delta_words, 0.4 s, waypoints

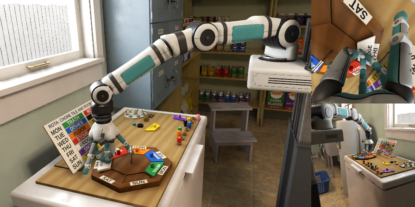R -186 513 883, 0 100 0, -66 0 75, 8, tips 0 -13 146, 100 -33 140, 7 9 146, -8 10 146, -93 -30 144. Base. Camera 568, 0 32 95, 100 1 0

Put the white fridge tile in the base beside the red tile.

R right 7 down 1 cw 1 close 8t500510494i500500500m494493495r506493495l500500500
